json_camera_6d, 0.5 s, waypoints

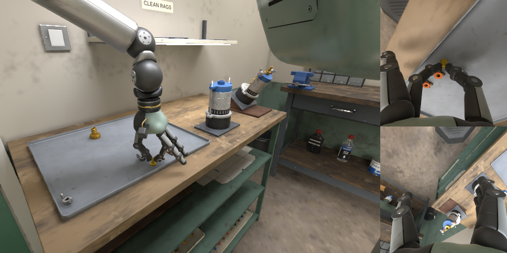R 393 -257 551, -2 92 40, -100 -1 -2, 126, tips 0 -75 145, 23 74 147, 0 74 147, -23 74 147. L -111 89 563, -2 92 39, -100 -5 8, 4, tips 0 12 145, 23 -94 136, 0 -10 147, -23 -93 137. Base. Camera 343, 2 -92 -40
{"right": {"position": [0.393, -0.257, 0.551], "rotation": [0.015, 0.402, -0.916, -1.000, -0.009, -0.020], "gripper": 0.126, "thumb": [0.000, -0.075, 0.145], "index": [0.023, 0.074, 0.147], "middle": [0.000, 0.074, 0.147], "ring": [-0.023, 0.074, 0.147]}, "left": {"position": [-0.111, 0.089, 0.563], "rotation": [-0.097, 0.391, -0.915, -0.995, -0.055, 0.082], "gripper": 0.004, "thumb": [0.000, 0.012, 0.145], "index": [0.023, -0.094, 0.136], "middle": [0.000, -0.010, 0.147], "ring": [-0.023, -0.093, 0.137]}, "base": [0.000, 0.000, 0.000]}

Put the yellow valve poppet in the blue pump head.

{"right": {"position": [0.392, -0.257, 0.551], "rotation": [0.015, 0.402, -0.915, -1.000, -0.010, -0.021], "gripper": 0.126, "thumb": [0.000, -0.075, 0.145], "index": [0.023, 0.074, 0.147], "middle": [0.000, 0.074, 0.147], "ring": [-0.023, 0.074, 0.147]}, "left": {"position": [-0.105, 0.048, 0.552], "rotation": [-0.097, 0.394, -0.914, -0.995, -0.055, 0.082], "gripper": 0.000, "thumb": [0.000, 0.006, 0.143], "index": [0.023, -0.091, 0.139], "middle": [0.000, -0.001, 0.144], "ring": [-0.023, -0.091, 0.139]}, "base": [0.000, 0.000, 0.000]}
